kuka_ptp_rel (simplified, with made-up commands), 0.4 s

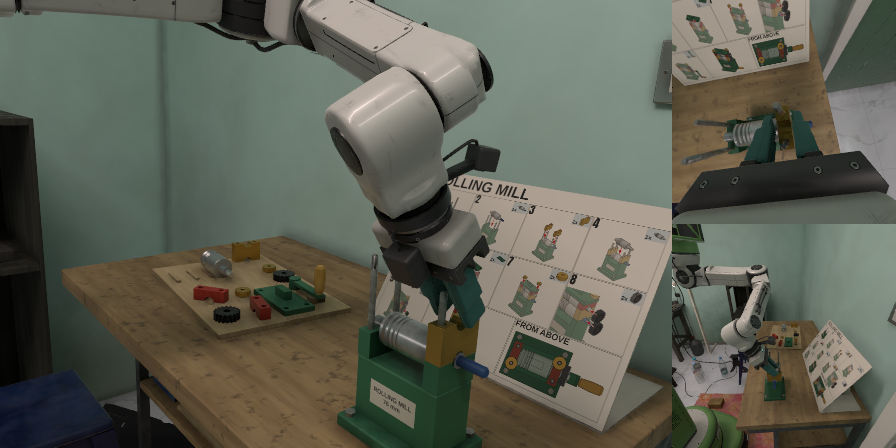R joints 79 93 109 92 -57 -80 72, 111 -530 184, 19 -54 -82, -94 -34 0, 27. Torso joints 501. Base. Camera -355 -210 393, 91 -35 -23, -35 -93 4

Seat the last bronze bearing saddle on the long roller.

PTP_REL {A1 -2.84, A2 5.01, A3 -2.78, A4 3.49, A5 -4.37, A6 -1.60, A7 1.75}
SET_torso({t1 -2.0})
